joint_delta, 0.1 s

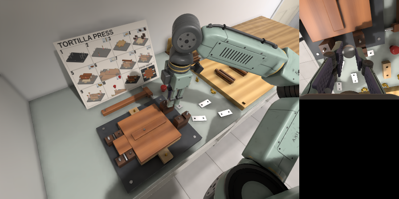R joints 61 113 -59 118 126 -104 -25, 564 39 1034, 0 -1 -100, 100 5 0, 24. Torso joints 596. Base. Camera 261 218 1444, 60 -19 -78, -26 -96 3

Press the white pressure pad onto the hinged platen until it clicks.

R435514501531521531519476 T501 B500500500
